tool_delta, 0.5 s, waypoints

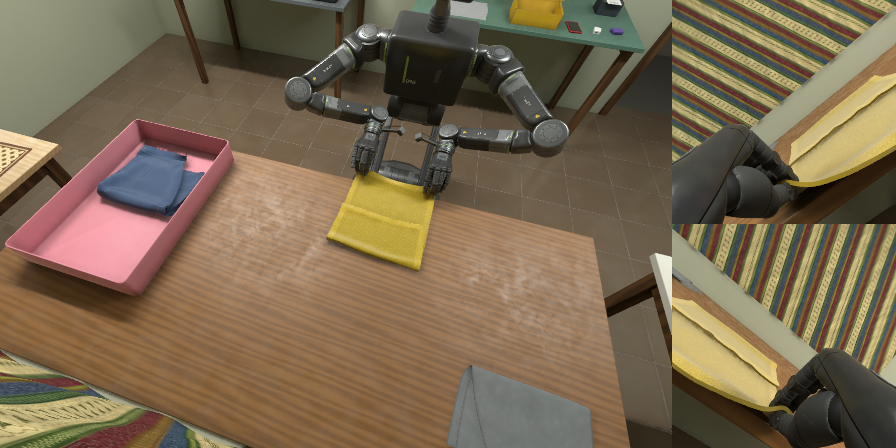R 119 838 814, -22 74 -63, -20 -67 -72, 0, tips 15 38 124, 21 49 125, 5 49 126, -12 46 122, -28 85 110. L 331 839 729, -23 74 -63, 30 67 68, 0, tips 14 -42 125, 22 -51 126, 2 -49 125, -13 -47 122, -28 -49 109. Base. Camera 870, 2 82 57, 100 -2 0

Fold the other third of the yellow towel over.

R499511498507500500500t506542474i496475486m500485491r500500500l500503499 L498489499493500500500t508455472i496528486m504512493r500499500l500500500 B500500500
